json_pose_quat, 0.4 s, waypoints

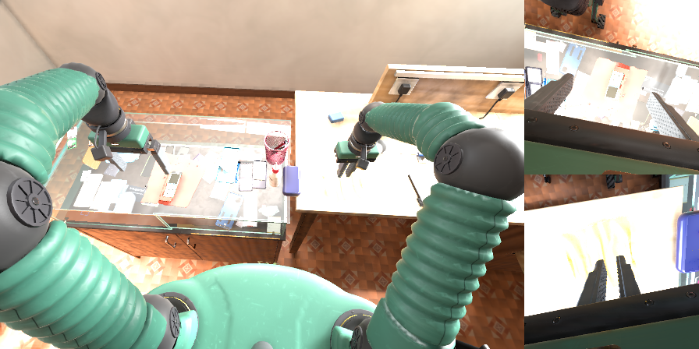R 531 -232 1058, 0 0 -100, -10 99 0, 17. L 412 341 1210, 0 0 -100, 0 100 0, 110. Base. Head 5 60. Camera 100 5 1752, 50 4 -86, 8 -100 0
{"right": {"position": [0.531, -0.232, 1.058], "rotation": [0.001, -0.052, 0.999, 0.000], "gripper": 0.017}, "left": {"position": [0.412, 0.341, 1.210], "rotation": [0.001, 0.000, -1.000, 0.000], "gripper": 0.110}, "base": [0.000, 0.000, 0.000], "head": [0.081, 1.042]}

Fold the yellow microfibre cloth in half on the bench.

{"right": {"position": [0.541, -0.195, 0.973], "rotation": [-0.002, -0.074, 0.997, 0.000]}, "left": {"position": [0.413, 0.341, 1.209]}}
